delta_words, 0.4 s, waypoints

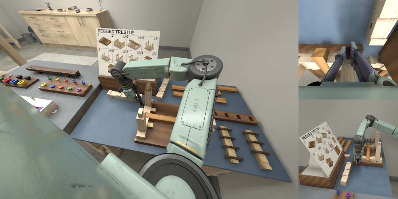R -68 504 413, 30 95 -5, 18 0 98, 11. Base. Head 31 49. Camera 573, 0 75 66, 100 0 0

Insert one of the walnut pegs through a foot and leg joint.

R right 11 near 2 tipaway 0 close 11 B500500500
